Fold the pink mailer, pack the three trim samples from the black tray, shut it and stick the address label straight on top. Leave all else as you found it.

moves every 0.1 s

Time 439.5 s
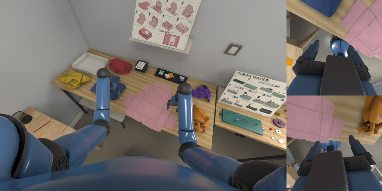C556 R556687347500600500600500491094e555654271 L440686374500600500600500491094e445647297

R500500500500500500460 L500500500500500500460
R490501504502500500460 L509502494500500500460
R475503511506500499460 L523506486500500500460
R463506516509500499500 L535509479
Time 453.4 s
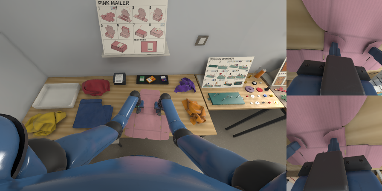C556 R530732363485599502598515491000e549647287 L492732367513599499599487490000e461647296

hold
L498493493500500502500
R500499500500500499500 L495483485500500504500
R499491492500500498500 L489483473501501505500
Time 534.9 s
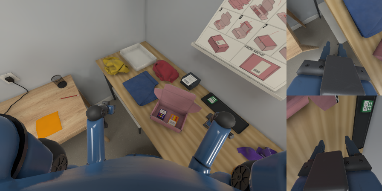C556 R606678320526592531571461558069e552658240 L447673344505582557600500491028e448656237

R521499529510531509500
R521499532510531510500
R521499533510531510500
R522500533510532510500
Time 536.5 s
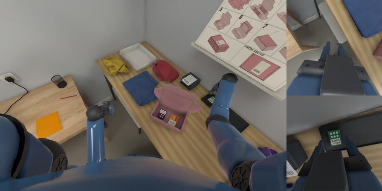C556 R641688374523597512549499413069e587633298 L447673344505582557600500491028e448656237

R500503499
hold
hold
hold
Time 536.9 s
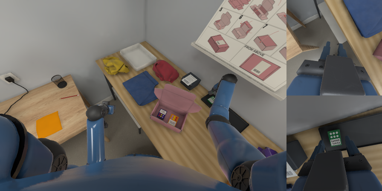C556 R641688374523597513550500413069e587633298 L447673344505582557600500491028e448656237

R500513499500499500497
R500525499
R500527499
R500523500
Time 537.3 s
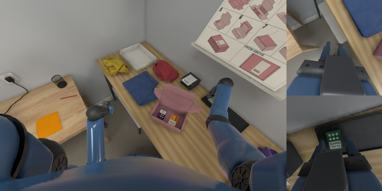C556 R641697374523597513550499414066e587633298 L447673344505582557600500491028e448656237

R500517500
R500510500
R500504500
hold
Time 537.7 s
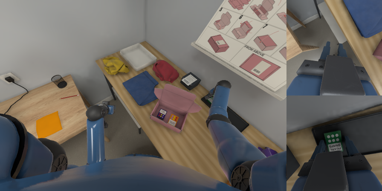C556 R641702374523597513550499414066e587632299 L447673344505582557600500491028e448656237

hold
R500500500500500500460
R500500500500500500460
R500499500500500500460
hold
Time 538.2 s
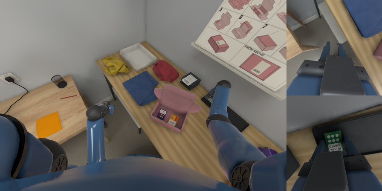C556 R641702374523597513550499414058e587632299 L447673344505582557600500491028e448656237

R499500499500500500460
R500500500500500500490
R500500500500500500490
R500500500500500500490
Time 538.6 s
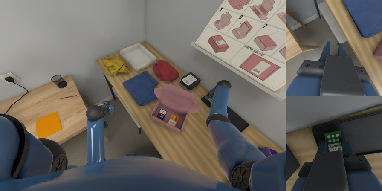C556 R641702374523597513550499414049e587632299 L447673344505582557600500491028e448656237

hold
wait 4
R500490500
R499479499501500500500
R497464494503499499500
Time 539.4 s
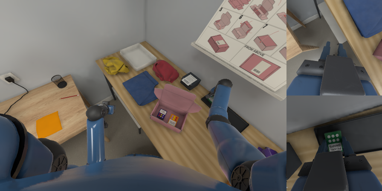C556 R641699374523596513550500414049e586633298 L447673344505582557600500491028e448656237

R494454489504499498500
R487459479505497497500
R478474467505495496500
R472486458505493496500
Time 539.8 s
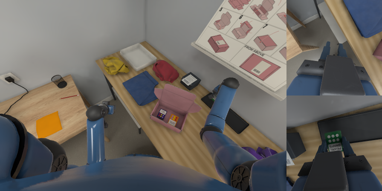C556 R637682367526594521554504416049e579644285 L447673344505582557600500491028e448656237

R468492453505491495500
R466495449505489495500
R465497448504489496500
R464498447503489497500
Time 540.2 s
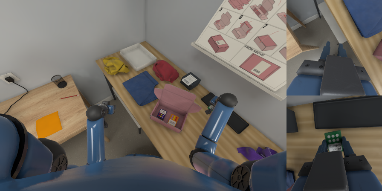C556 R620678344529590533567506426049e565656261 L447673344505582557600500491028e448656237

R463500447501489497500
R463500448499490498500
R460501450498489499500
R455501459497489499500
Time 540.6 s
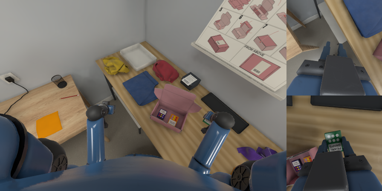C556 R604678321526589538578504438049e549657237 L447673344505582557600500491028e448656237

R446500478496491500500
R441500498496492501500
R441501516496494502500
R443502528495496503500
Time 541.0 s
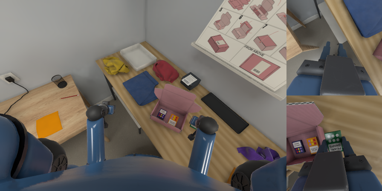C556 R580678318522591536585501447049e550656226 L447673344505582557600500491028e448656237

R443503533494496503500
R448511530493496504500
R463530523491498506500
R479543515492499505500
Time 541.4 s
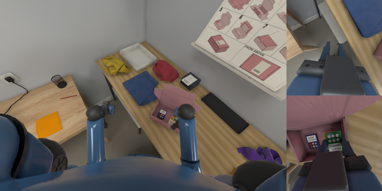C556 R559684330516595526587499450049e555658240 L447673344505582557600500491028e448656236

R491540507496499503500
R498529502
R500518499
R500509500500500500510
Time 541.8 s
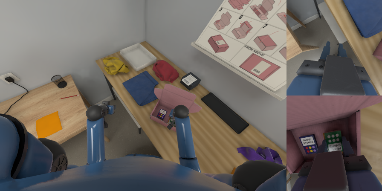C556 R557697332513596523587500451049e554658241 L447673344505582557600500491028e448656237

R500504500499500500509
hold
hold
hold
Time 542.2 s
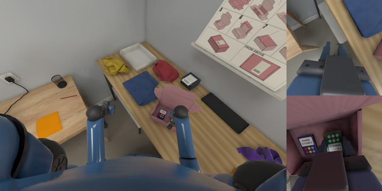C556 R557698332513597522587499451052e555658241 L447673344505582557600500491028e448656237

hold
hold
hold
R499498500 L500499500
R500493500e500494499 L500494500e500494500
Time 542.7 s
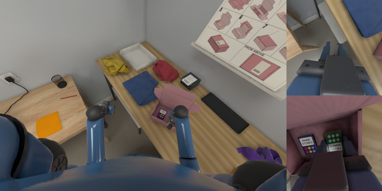C556 R557698332513597522587499451058e555658241 L447673344505582557600500491028e448656237

R500486500e500486499 L500485500e500486500
R500479500e500480500 L500478500e500480501
R500474500e500479500 L500474499e500479502
R500475500e500479500 L500476499e500479501
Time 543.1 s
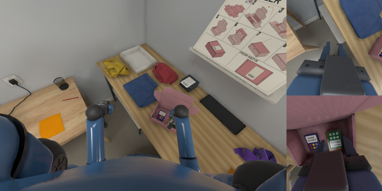C556 R557697332513597522587500451058e555659241 L447671344505582557600500491028e448657237

R500478500e500479500 L500478500e500479500
R500479500e500479499 L500479500e500479500
R500479500e500479499 L500479500e500479500
R500480500e500479499 L500480500e500479500
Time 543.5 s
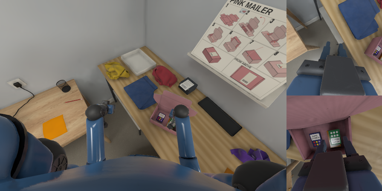C556 R557696332513597522587499451058e555659241 L447672344505582557600500491028e448658237

R500485500e500479498 L500485500e500479497
Re500488498 L500493500e500487497
hold
hold
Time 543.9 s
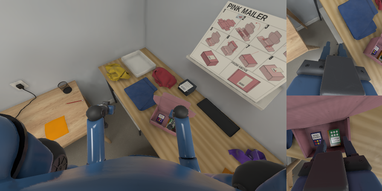C556 R557699332513597522587499451058e555658241 L447673344505582557600500491028e448656237

hold
hold
R507491496501491498484 L515500506501511504514
R515483491501482495500 L531500512503522508500
R520480488501477493500 L541500516503528510500
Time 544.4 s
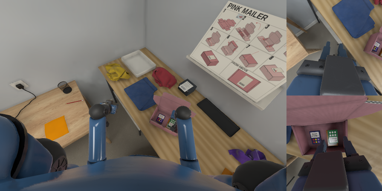C556 R560695330513596525593497463054e555658238 L453673346510581558597506475028e447657239

R522478487501474492500 L546500518503531510500
R522477487502473491500 L547500519504533511500
R522477488502472491500 L547501519504534511500
R522477489501472491500 L547501518504534511500
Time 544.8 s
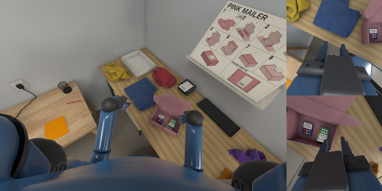C556 R570685325513594533599485503042e553657231 L473674355523581554571523434042e446658251

R521479491501473491500 L547500517504533511500
R520482496501473491500 L546501517503533511500
R519486503501473491500 L546501517503533511500
R518491511501472491500 L546501517504533511500
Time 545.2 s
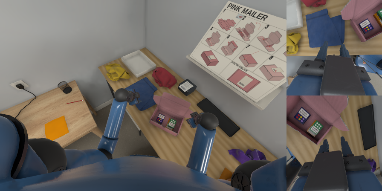C556 R578677323510591539587473542042e550657231 L494674362534584543526536410042e451657267

R517494516501472492500 L546501517504533511500
R516497520501473492500 L545501517503533511500
R515499522501474492500 L542501517503532510500
R512499518501479493500 L534500513503526508500
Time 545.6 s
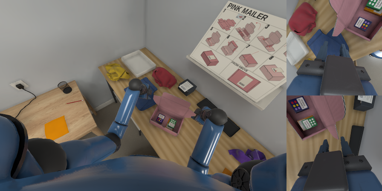C556 R585675331503590544559463572042e553658241 L514675370538588529474541413042e461652284

R508499511501486495500 L524500508502518506500
R504499506501492497500 L513499504502510503500
R501499503501496499500 L505499502501505501500
R500499501500498499500
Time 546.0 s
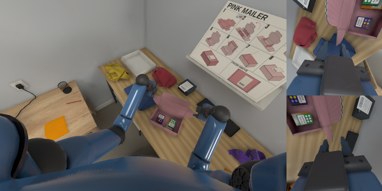C556 R588675335501589545546459579042e554658244 L520675372537589525456540420042e465648290

hold
R500500500500500500500
R500500500
R500501500 L501501499
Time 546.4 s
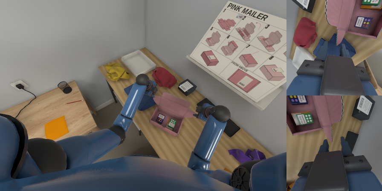C556 R588675335501589545545459580042e555658245 L521675373537589524455540420042e465648290

R496506503 L504506497
R492512505499499500500 L508512495499499500500
R490515506499499501500 L509515493499499501500
R490515504498499502496 L508515492498499502495
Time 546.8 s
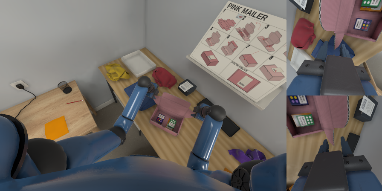C556 R586679337501590544544460580042e554658244 L523679371537590524456540420042e466649289

R488511491493500504500 L499511484493500504500
R487505479488500506460 L490506477488500506460
R491501483491500505462 L490502483491500505460
R496500494
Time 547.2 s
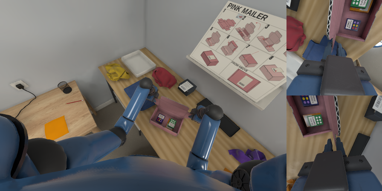C556 R581683332494594533546473585010e554658244 L522683364530594513454526415012e466649289

L499500499
hold
hold
R500500500501501500500 L500500500500498499500
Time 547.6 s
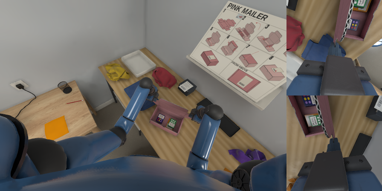C556 R580683331493595532546475585002e554658245 L521683363530595512454525415002e466649289

R499500498502509502500 L499500497499491497500
R497501496503519504500 L498501495498482495500
R495501494504527506500 L498501492497473493500
R493502493504533508500 L499501490496467492500
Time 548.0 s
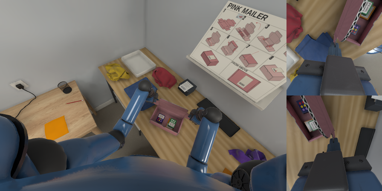C556 R579684330497593537568475569002e552658239 L521684361532593518479525406002e464651284

R491502494504537509500 L501501490494463492500
R491502496503539510500 L503501490493461492500
R490502499503539511500 L505501491493460492500
R489501501503540510500 L506501492493460492500
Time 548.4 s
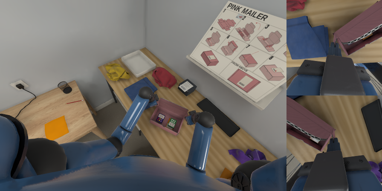C556 R576684328507591541597485518002e551657232 L521684357530591528537516408002e462654277

R489501502503540510500 L507501492494460492500
R489501501505539509500 L508501491495461492500
R489502500506534507500 L507501491497466492500
R490503499508527505500 L504502492500473491500
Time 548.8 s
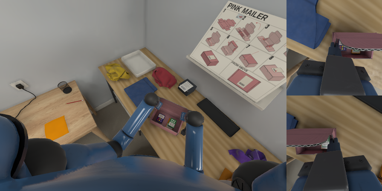C556 R571685328519590539592497462002e553657230 L524685354522590537582503443002e462655273

R492506495512515500500 L500506490507485491500
R492510489515505494500 L495509488513495491500
R492512485518501491500 L492512485517499490500
R492514485520500490500 L492514485519500489500
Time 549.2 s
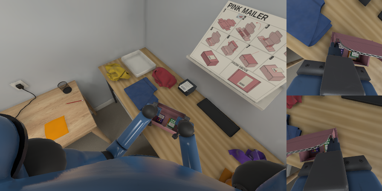C556 R567688325531578554586501449002e557653214 L523689349529579555589499455002e452658259

R493518486521500489500 L492517486521500489500
R494520487521500488500 L492519489522499488500
R495520490518500490500 L494518491519500490500
R497518492516500492500 L495516494516500491500
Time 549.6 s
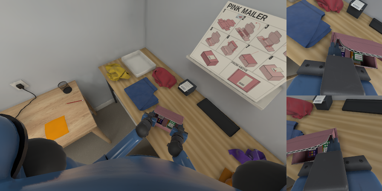C556 R565695320541555573587502450002e572647206 L520696344539556574589498455002e438657247

R497516494514500493500 L496514495514500492500
R498514495511500494500 L497513495511500493500
R499511496509501495500 L498510497509500494500
R500508497506501497500 L500507497506500496500
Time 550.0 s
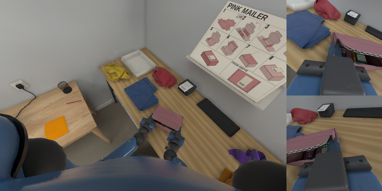C556 R563701318545533583587503451002e579648210 L519702342544533583589497454002e435657244

R500504499503500499500
hold
hold
R500500500
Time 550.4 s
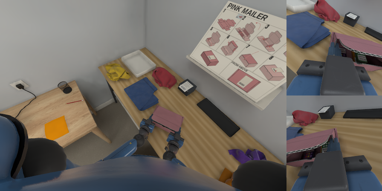C556 R563702317546531584587504451002e579648211 L519703341544531584589497454002e435657244

hold
hold
hold
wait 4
R500500500500500500513 L500500500500501500513
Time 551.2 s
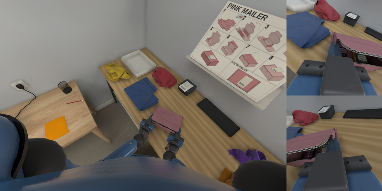C556 R563702317546531583587504451002e579648211 L519703341544531584589497454002e435657244

hold
L500500499500500500500
hold
hold
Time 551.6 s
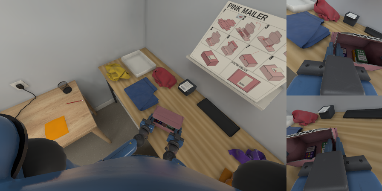C556 R563702317546531583587504451015e579648211 L519703341545531584589497454015e435657244

hold
hold
R498495495499500501500 L497495496499500501500
R494489489497500501495 L493489490497500502495
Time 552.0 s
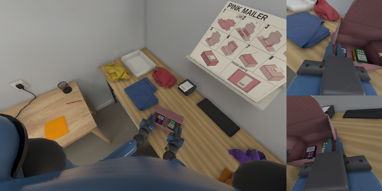C556 R563702316545531583587504451015e580648211 L518702341545532584589497454015e434656243

R495490489493497496500 L493489489499503506500
R499494493490493489500 L495493495503507512500
R503497496487489483500 L496496499506510517500
R504498497485487479500 L495497500507512520500
